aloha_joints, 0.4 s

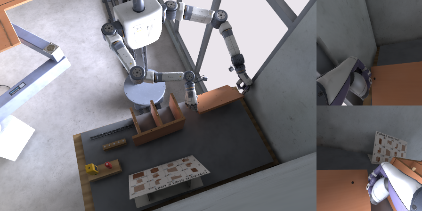R joints 77 -3 -86 64 19 -82 113, 721 78 124, 44 15 -89, 77 -58 28, 0, tips 21 44 81, 15 62 128, 6 43 74, -10 40 66, -22 39 60. L joints 84 55 -97 67 72 -22 50, 758 416 122, 36 -28 -89, -91 -32 -27, 0, tips 21 -44 80, 15 -59 127, 6 -44 74, -10 -40 66, -22 -38 59. Torso joints 711. Base. Camera 1126 -419 1412, -38 20 -90, 46 89 0
[1.471, 0.968, -1.695, 1.169, 1.249, -0.391, 0.873, 0.00, 0.021, -0.044, 0.080, 0.015, -0.059, 0.127, 0.006, -0.044, 0.074, -0.010, -0.040, 0.066, -0.022, -0.038, 0.059, 1.344, -0.050, -1.503, 1.109, 0.331, -1.433, 1.975, 0.00, 0.021, 0.044, 0.081, 0.015, 0.062, 0.128, 0.006, 0.043, 0.074, -0.010, 0.040, 0.066, -0.022, 0.039, 0.060, 0.711, 0.000, 0.000, 0.000]

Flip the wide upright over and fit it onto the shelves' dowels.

[1.638, 1.008, -1.656, 1.274, 1.329, -0.583, 0.815, 0.00, 0.021, -0.045, 0.080, 0.020, -0.033, 0.118, 0.006, -0.044, 0.074, -0.010, -0.041, 0.067, -0.022, -0.039, 0.060, 1.528, -0.041, -1.479, 1.141, 0.503, -1.477, 1.900, 0.00, 0.021, 0.044, 0.081, 0.019, 0.037, 0.120, 0.006, 0.043, 0.075, -0.010, 0.040, 0.066, -0.022, 0.039, 0.060, 0.715, 0.000, 0.000, 0.000]
